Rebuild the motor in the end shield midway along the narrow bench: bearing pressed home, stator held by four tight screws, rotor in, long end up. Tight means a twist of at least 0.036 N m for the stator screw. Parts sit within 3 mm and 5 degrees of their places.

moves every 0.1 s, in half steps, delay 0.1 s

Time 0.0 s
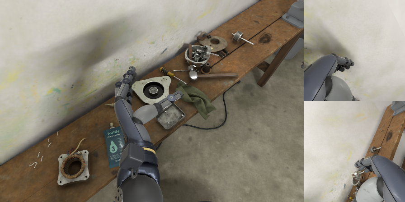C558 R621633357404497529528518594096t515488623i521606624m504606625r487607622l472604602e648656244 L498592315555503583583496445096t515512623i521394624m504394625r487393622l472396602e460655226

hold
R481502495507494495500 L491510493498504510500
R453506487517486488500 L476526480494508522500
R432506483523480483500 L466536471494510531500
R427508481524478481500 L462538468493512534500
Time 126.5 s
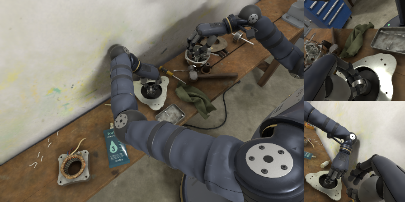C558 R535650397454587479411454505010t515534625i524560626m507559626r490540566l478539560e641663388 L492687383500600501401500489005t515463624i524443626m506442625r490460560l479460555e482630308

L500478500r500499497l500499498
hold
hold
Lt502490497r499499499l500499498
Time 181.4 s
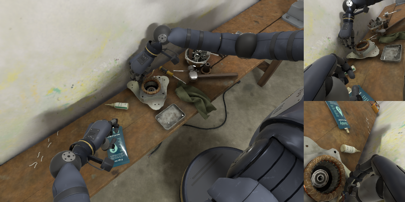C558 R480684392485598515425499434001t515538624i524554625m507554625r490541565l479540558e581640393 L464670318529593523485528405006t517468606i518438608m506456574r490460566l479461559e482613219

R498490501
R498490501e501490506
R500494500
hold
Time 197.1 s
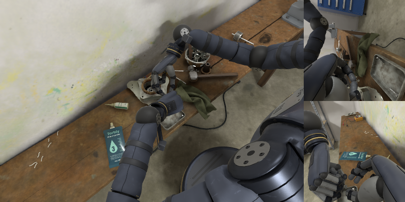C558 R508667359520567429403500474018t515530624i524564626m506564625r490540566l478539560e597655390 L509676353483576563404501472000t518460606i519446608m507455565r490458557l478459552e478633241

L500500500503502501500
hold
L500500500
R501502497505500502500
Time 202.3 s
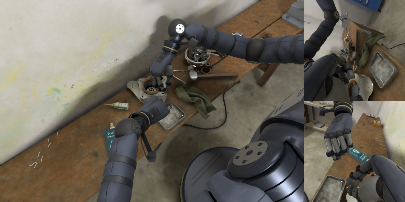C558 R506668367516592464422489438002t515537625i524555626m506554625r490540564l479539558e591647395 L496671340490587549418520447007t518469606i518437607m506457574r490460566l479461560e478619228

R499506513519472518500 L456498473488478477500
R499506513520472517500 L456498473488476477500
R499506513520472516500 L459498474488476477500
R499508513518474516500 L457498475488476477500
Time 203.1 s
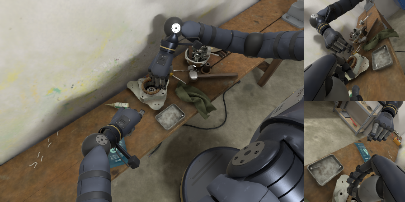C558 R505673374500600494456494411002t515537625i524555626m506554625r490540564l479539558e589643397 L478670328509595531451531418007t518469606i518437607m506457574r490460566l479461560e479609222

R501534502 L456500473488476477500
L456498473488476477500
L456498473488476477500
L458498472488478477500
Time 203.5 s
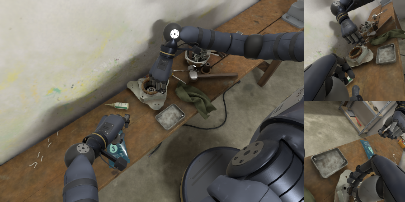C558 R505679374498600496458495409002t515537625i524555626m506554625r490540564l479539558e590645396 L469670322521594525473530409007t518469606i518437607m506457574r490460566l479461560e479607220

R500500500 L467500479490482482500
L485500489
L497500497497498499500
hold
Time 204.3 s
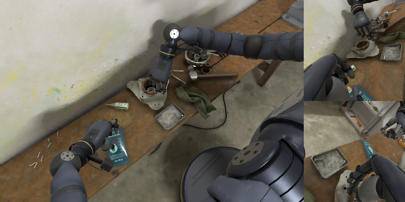C558 R505679374503600494458495410002t515537625i524555626m506554625r490540564l479539558e587643396 L464670318528593522485527405007t518469606i518437607m506457574r490460566l479461560e479606220

R496502502494500481500
R498500501497500488500
R500500500498500496500
hold
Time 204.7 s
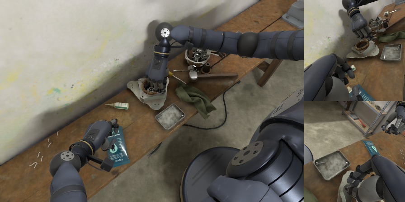C558 R505679374514599490457497410002t515537625i524555626m506554625r490540564l479539558e582640394 L464670318528593522485527405007t518469606i518437607m506457574r490460566l479461560e479606220

hold
hold
R501500502501500497500
R501502502
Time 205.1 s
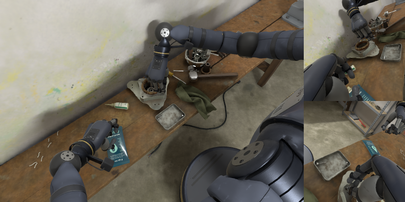C558 R505679375515598490457497410002t515537625i524555626m506554625r490540564l479539558e582640394 L464670318528593522485527405007t518469606i518437607m506457574r490460566l479461560e479606220

hold
R499500498502500499500
hold
hold
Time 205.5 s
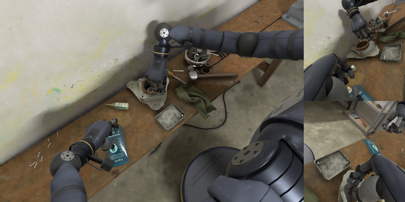C558 R505679375516598491457499410002t515537625i524555626m506554625r490540564l479539558e582640394 L464670318528593522485527405007t518469606i518437607m506457574r490460566l479461560e479606220

R500504500
R500510500498500501500
R500514500
R500514500
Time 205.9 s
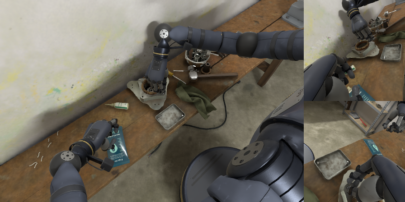C558 R505681374515598490457498410002t515537625i524555626m506554625r490540564l479539558e582640394 L464670318528593522485527405007t518469606i518437607m506457574r490460566l479461560e479606220

R500514500
R500514500
R500510500
hold
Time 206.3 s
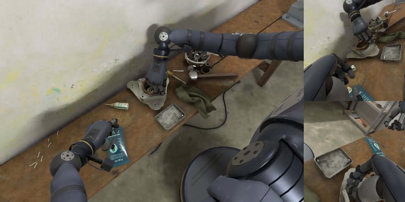C558 R505684375515598490457498410002t515537625i524555626m506554625r490540564l479539558e582641393 L464670318528593522485527405007t518469606i518437607m506457574r490460566l479461560e479606220

hold
hold
Rt501501500i500498500
Rt500499500i500499500
Rt500498500i500502500m500502500
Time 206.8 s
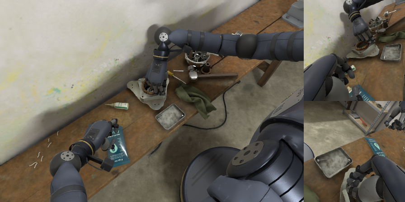C558 R505684374515598490457498410003t515536625i524555627m506554625r490540564l479539558e582641393 L464670318528593522485527405007t518469606i518437607m506457574r490460566l479461560e479606220

Rt500497500i500504500m500503500
Rt500497500i500505500m500505500
Ri500506499m500505500
Ri500503499r500500501l500500501
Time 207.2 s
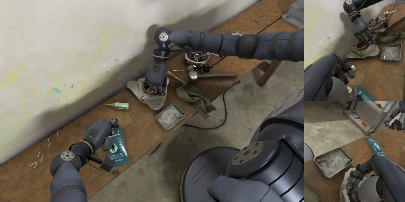C558 R505684374515598490457498410011t514533625i524559626m506558625r490540564l479539558e582641393 L464670318528593522485527405007t518469606i518437607m506457574r490460566l479461560e479606220

Rt500500499
hold
Rr500500501
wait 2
R502478499t501501500i500499500
R499458494501502502500t501505499i499497499m500498499r500500499l500500499
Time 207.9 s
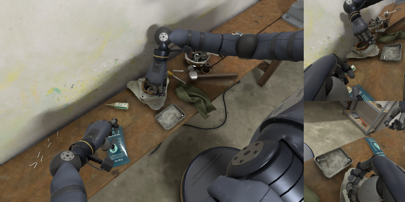C558 R505684374515598490457498410012t515533624i524561625m506560625r490540566l479539559e582641393 L464670318528593522485527405007t518469606i518437607m506457574r490460566l479461560e479606220

R497458467505510507500t501500500i500499500m499500500r499500500l500500501
R496474434508520509500t500504499i500498499m500498499r500500499l500500499
R495492411512528512500t500504499i500498500m500498500r500500497l501500497
R492506405513530514500l501500497
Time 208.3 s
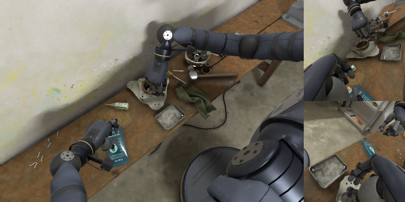C558 R504676365509599494448500414008t515536623i524558625m506559624r490540565l478539559e586645393 L464670318528593522485527405007t518469606i518437607m506457574r490460566l479461560e479606220

R492524421510524513500r500500497l501501497e521536478
R493538444507516510500t500497501i500501500m500501500r500500503l500500503
R499546472502508506500t500501500i500499500m500499500r500501502l500500502
R500546489t500497501i500501500m500501500r500500503l500499503
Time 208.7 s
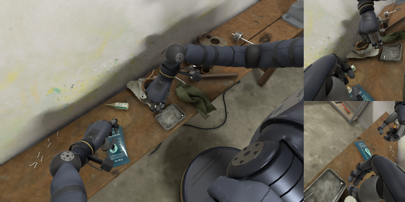C558 R502682350501600500435500424005t515538623i523557625m506558624r490540564l479540558e590652388 L464670318528593522485527405007t518469606i518437607m506457574r490460566l479461560e479606220

R500542500t500502500i500498500m500498500r500500499l500500499
R500536500t500503499i500498499m500498499r500500497l500500497
R501522502l501500497
Rt500497501i500502501m500502501r500500502l500500502
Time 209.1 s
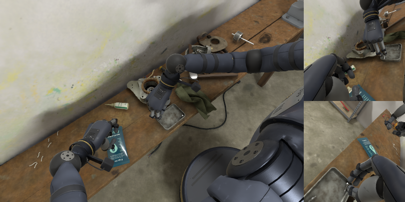C558 R502691350500600500435500424001t515540623i523555624m506556624r490540563l479539557e591654386 L464670318528593522485527405007t518469606i518437607m506457574r490460566l479461560e479606220

R500500500r500500502
Rr500500502
R502502499r500500502
R502510499
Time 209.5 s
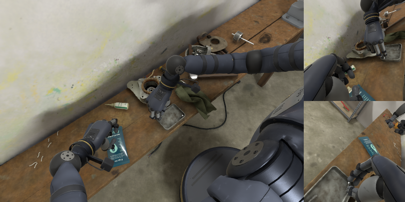C558 R502691350500600500435500424007t515536624i524558626m506558625r490540565l478539559e591654386 L464670318528593522485527405007t518469606i518437607m506457574r490460566l479461560e479606220

R500518500r500500501
R500518500
R502512499
R507510495
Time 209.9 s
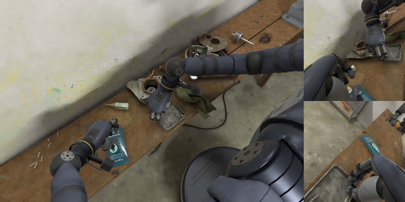C558 R502694350500600500435500424006t515536624i524558626m506556624r490540566l478539559e592655386 L464670318528593522485527405007t518469606i518437607m506457574r490460566l479461560e479606220

R509508492
R509502490m500503502
R509500490
R511502491m501504502
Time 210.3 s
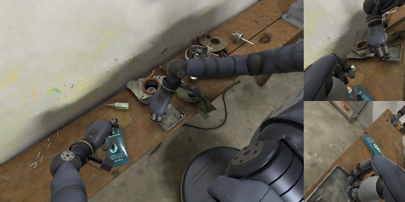C558 R503694348500600500435500424006t515536624i523558626m506556625r490540566l478539559e593656385 L464670318528593522485527405007t518469606i518437607m506457574r490460566l479461560e479606220

R512502493
R513500494
R512498497m500503501
R507488497
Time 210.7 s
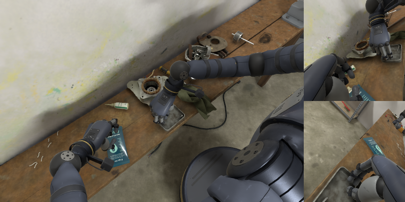C558 R506694347500600500435500424007t515536624i523558626m507559626r490540566l478539559e595657386 L464670318528593522485527405007t518469606i518437607m506457574r490460566l479461560e479606220

R504478498m500499500
R500482500m500498499
hold
hold
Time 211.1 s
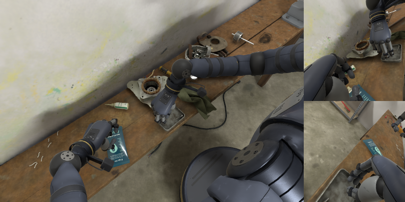C558 R507691346500600500435500424007t515536624i523558626m507559626r490540566l478539559e595656386 L464670318528593522485527405007t518469606i518437607m506457574r490460566l479461560e479606220

hold
R494500507500508500500
R490502513500516500500
R489504515500520500500
